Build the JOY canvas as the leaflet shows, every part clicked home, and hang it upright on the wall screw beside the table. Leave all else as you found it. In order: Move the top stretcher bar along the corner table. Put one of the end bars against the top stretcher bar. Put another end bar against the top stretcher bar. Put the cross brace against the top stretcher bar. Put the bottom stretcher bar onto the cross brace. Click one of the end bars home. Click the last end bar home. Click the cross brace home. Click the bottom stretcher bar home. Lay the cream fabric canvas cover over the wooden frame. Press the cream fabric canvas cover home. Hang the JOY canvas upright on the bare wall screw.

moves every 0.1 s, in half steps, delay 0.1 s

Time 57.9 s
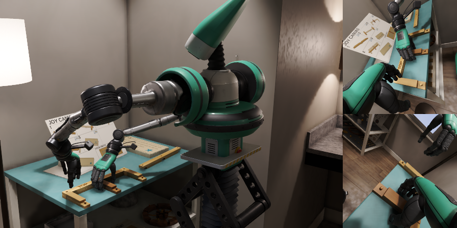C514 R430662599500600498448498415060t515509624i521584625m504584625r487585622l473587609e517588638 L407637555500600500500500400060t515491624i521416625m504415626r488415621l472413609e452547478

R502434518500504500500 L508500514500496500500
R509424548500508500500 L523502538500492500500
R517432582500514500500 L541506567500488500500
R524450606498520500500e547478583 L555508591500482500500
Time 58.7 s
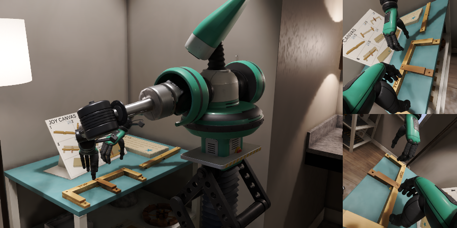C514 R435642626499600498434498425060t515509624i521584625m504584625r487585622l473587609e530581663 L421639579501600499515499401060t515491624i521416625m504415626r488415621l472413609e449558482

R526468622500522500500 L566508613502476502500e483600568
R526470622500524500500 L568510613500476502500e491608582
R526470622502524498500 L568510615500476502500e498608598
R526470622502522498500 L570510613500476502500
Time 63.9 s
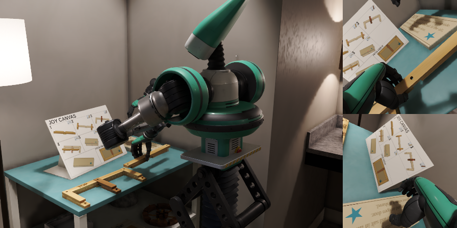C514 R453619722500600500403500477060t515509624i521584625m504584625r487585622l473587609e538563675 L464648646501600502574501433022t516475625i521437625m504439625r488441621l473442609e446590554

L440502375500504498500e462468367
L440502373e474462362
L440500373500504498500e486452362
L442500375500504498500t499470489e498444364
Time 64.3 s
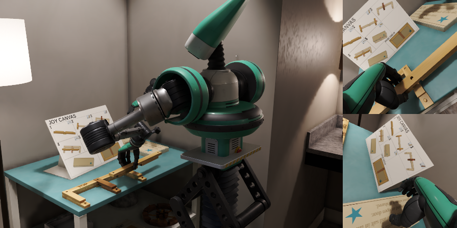C514 R453619722500600500403500477060t515509624i521584625m504584625r487585622l473587609e538563675 L454649623501600503572501431022t516475625i521437626m504439625r488441621l473442609e438585527

L442502377500504498500e510436368
L442500379500504498500e522430378
L446504389500504498500
L454510405
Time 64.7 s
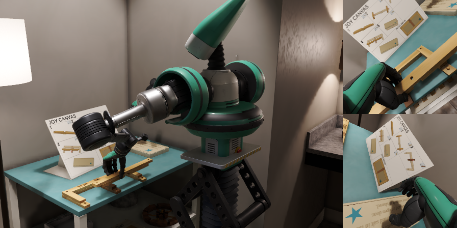C514 R453619722500600500403500477060t515509624i521584625m504584625r487585622l473587609e538563675 L441649595502600503570501429022t516475625i521437626m504439625r488441622l473442609e440572500

L471526434500502498500
L483534464
L494528488t499471490
L498510498
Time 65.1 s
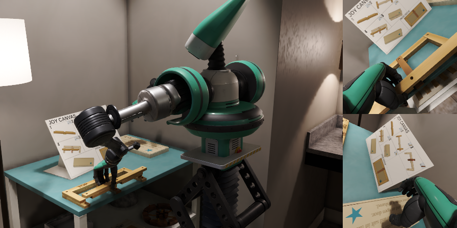C514 R453619722500600500403500477060t515509624i521584625m504584625r487585622l473587609e538563675 L435654583503600503569500428022t516475625i521437626m504439625r488441622l473442609e445565488

hold
hold
L498506500496502504500
L496512502492506508500
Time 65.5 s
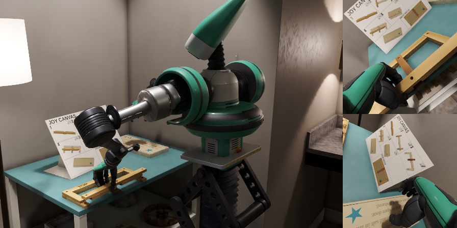C514 R453619722500600500403500477060t515509624i521584625m504584625r487585622l473587609e538563675 L435655583503600503569500428022t516475625i521437626m504439625r488441622l473442609e445565489

L498514502492504508500
L500510502
L500506500498500502500
L500504502t498471490
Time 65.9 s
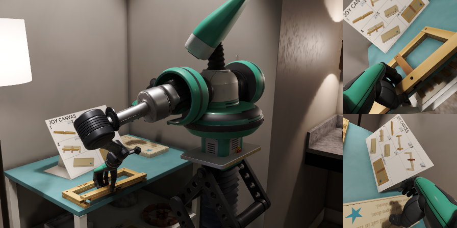C514 R453619722500600500403500477060t515509624i521584625m504584625r487585622l473587609e538563675 L435657583499600499567500426022t516475625i521437626m504439625r488441622l473442609e444568491

L500502504
L502500506
L502498508
L502498508
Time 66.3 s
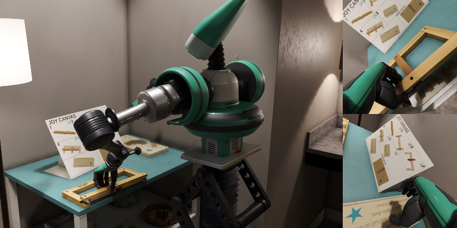C514 R453619722500600500403500477060t515509624i521584625m504584625r487585622l473587609e538563675 L435658584498600498567500426022t515475625i521437626m504439626r488441622l473442609e444568491

L498500502
L498500498
hold
hold
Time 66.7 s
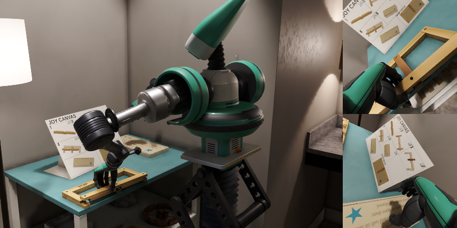C514 R453619722500600500403500477060t515509624i521584625m504584625r487585622l473587609e538563675 L435658584498600498567500426022t515475625i521437626m504439626r488440622l473442609e443569492

hold
L500496494498498502500
L500494490496496504500
L500496492
L500500498
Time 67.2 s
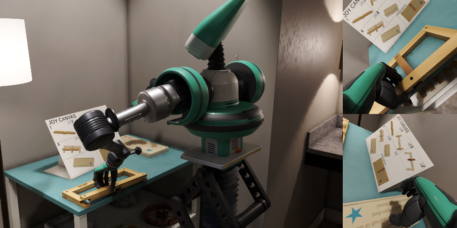C514 R453619722500600500403500477060t515509624i521584625m504584625r487585622l473587609e538563675 L435658583497600497568500427022t515475625i521437626m504439626r488440622l473442609e444569492

L502502504
L504502508
L504500510
L502500508
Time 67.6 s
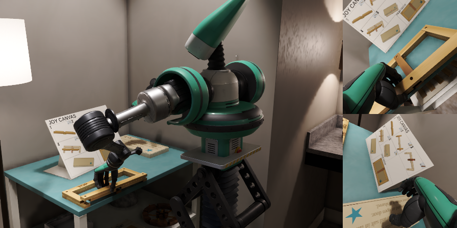C514 R453619722500600500403500477060t515509624i521584625m504584625r487585622l473587609e538563675 L435658584497600496569500427022t515475625i521437626m504439626r488440622l473442609e443569492

hold
L498500496
hold
hold
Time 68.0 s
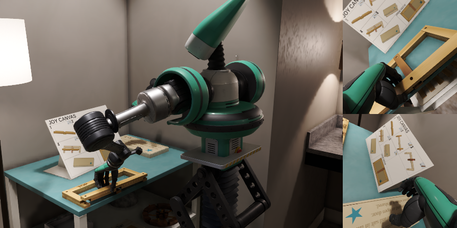C514 R453619722500600500403500477060t515509624i521584625m504584625r487585622l473587609e538563675 L435658584497600497569500427022t515475625i521437626m504439626r488440622l473442609e443570493

L500498500
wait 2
L500496496498498502500
L498494492496498504500
L498496494r500505498
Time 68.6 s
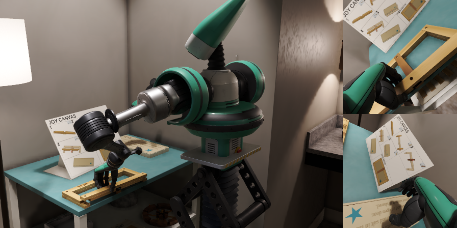C514 R453619722500600500403500477060t515509624i521584625m504584625r487585622l473587609e538563675 L435658584496600496569500427022t515475625i521437626m504439626r488440622l473442609e443569493

L500500498498500502500
L502502504
L504502510
L504500512
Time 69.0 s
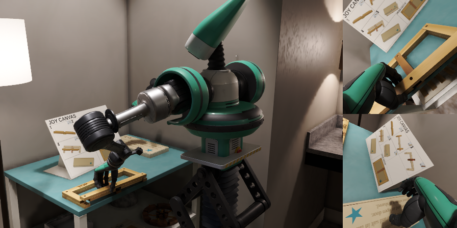C514 R453619722500600500403500477060t515509624i521584625m504584625r487585622l473587609e538563675 L434658584495600495569500428022t515475625i521437626m504439626r487440622l473442609e443570493

L504500510
L500500502
L498500496
hold
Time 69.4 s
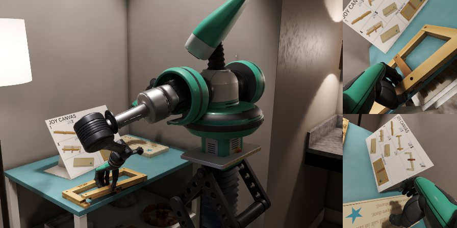C514 R453619722500600500403500477060t515509624i521584625m504584625r487585622l473587609e538563675 L435658585495600494569500428022t515475625i521437626m504439626r487440622l473442609e443571494

hold
hold
L500500498502500498500
L500502498502500496500
L500504498
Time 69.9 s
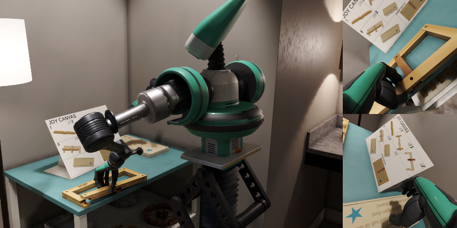C514 R453619722500600500403500477060t515509624i521584625m504584625r487585622l473587609e538563675 L435658584495600495569500428022t515475625i521437626m504439626r487440622l473442609e443570494

hold
L500502500502500500500
L498500498
L498502498
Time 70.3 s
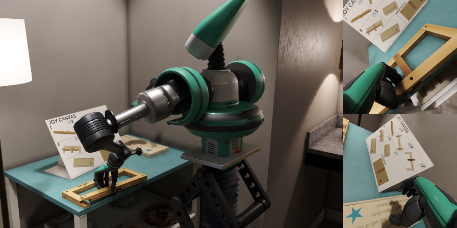C514 R453619722500600500403500477060t515509624i521584625m504584625r487585622l473587609e538563675 L435659584496600496569499428022t515475625i521437626m504439626r487440622l473442609e443570493

L500502500502500498500
L504502502m500511495r501506498
L506502502
L506502502502500498500
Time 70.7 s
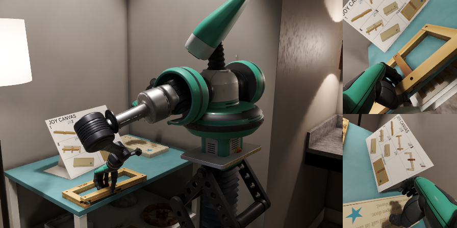C514 R453619722500600500403500477060t515509624i521584625m504584625r487585622l473587609e538563675 L435660584497600497569500428022t515475625i521437626m504439626r487441622l473442609e443570493

L502504502
L500504500504500498500
L500502498504500498500
L496500496
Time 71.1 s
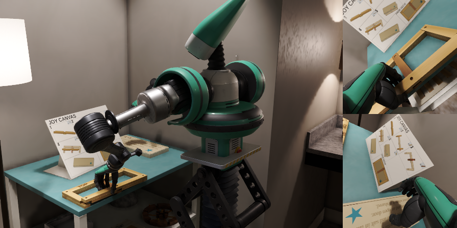C514 R453619722500600500403500477060t515509624i521584625m504584625r487585622l473587609e538563675 L435660585498600498569500428022t515475625i521437626m503439625r487441622l473442609e443571493

L494500496502500498500
L494500494502500498500
L492500492502498498500
L498500498
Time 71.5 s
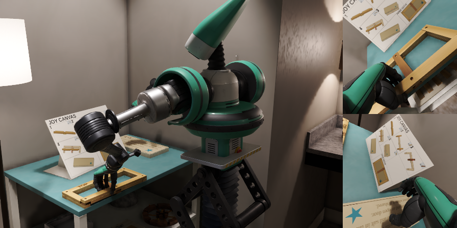C514 R453619722500600500403500477060t515509624i521584625m504584625r487585622l473587609e538563675 L434661584500600500569500428022t515475625i521437626m503439625r487441622l473442609e444570492

L502502502500500500500
L504504504
L500508500
hold
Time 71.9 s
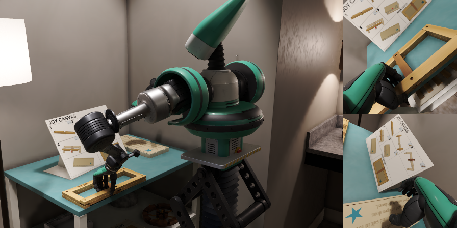C514 R453619722500600500403500477060t515509624i521584625m504584625r487585622l473587609e538563675 L434661584500600500569500428022t515475625i521437626m503439625r487441622l473442609e444570492

hold
hold
Lt499485497i500508498m501506498r500503499
Lt499500500i500501500m500501500r500501500
Lt500501500i500499500m500499500r500499500l500499500
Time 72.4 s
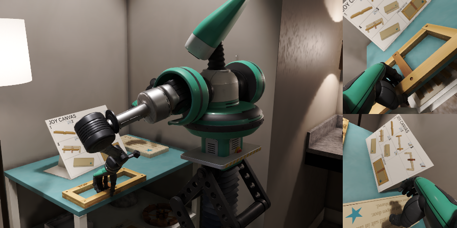C514 R453619722500600500403500477060t515509624i521584625m504584625r487585622l473587609e538563675 L434662584500600501569500428023t515476625i521437626m503439625r487441622l473442609e444570492

Lt500501500i500498500m500498500r500498500l500498500
Li500498500m500497500r500497500l500497500
Lt500502500i500497500m500497500r500497500l500496500
Lt500505499i500492500m500491500r500490500l499489500
L500500500t500503500i500493500r500490500l500489500
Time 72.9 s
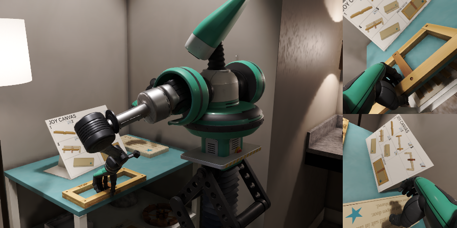C514 R453619722500600500403500477060t515509624i521584625m504584625r487585622l473587609e538563675 L434662584500600500569500428029t515479625i521434626m503436626r487438622l473439609e444570492

Lt500499500m501494500r500492500l500490500
Ll500494500
hold
hold
